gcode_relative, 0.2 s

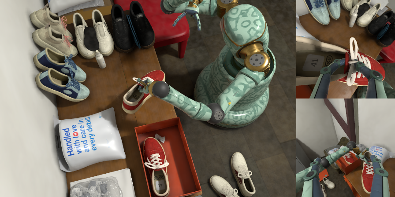R 382 1 431, 54 83 -14, 83 -56 -10, 83, tips 0 -50 96, 0 49 97. L 603 89 208, 37 -58 -73, -74 -65 15, 7, tips 0 16 96, 0 -2 95. Camera 655 619 1250, -6 -41 -91, -97 25 -5

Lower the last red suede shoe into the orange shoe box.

T1 G91 G1 X0.0 Y0.4 Z0.0
T2 G91 G1 X-4.7 Y44.0 Z5.4 A0.5 B0.8 C7.6 S0.0
T2 M100 (thumb) 0.0 -1.2 -2.1
T2 M100 (index) 0.0 0.9 -4.0
